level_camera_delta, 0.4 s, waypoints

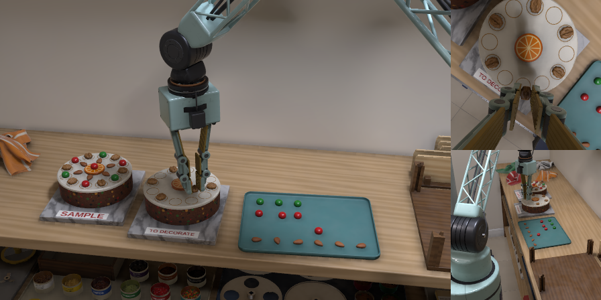R -77 754 1215, 2 100 0, 93 -2 38, 19. Camera 883, 0 48 88, 100 0 0

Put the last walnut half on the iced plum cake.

R494503501501501502497
